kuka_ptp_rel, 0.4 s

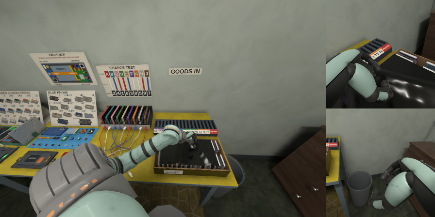R joints -6 62 6 128 88 -64 60, 381 -285 1014, 2 57 -82, 100 -3 0, 14, tips 14 21 91, 14 58 92, 6 37 62. L joints 7 28 -12 120 46 -78 80, 454 188 929, 18 -54 -82, -95 -31 0, 14, tips 14 -21 90, 14 -58 92, 5 -37 62. Torso joints 319. Base. Head 43 35. Camera 84 60 1462, 56 56 -61, 69 -73 -4

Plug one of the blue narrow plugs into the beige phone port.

R: PTP_REL {A1 0.04, A2 0.22, A3 -0.14, A4 1.70, A5 -1.32, A6 -0.50, A7 2.15}
L: PTP_REL {A1 -0.95, A2 0.78, A3 0.74, A4 0.49, A5 0.77, A6 0.98, A7 -0.64}
L: GRIP(13.6)
SET_base({forward -12.4, left 20.9, turn_left 2.51})
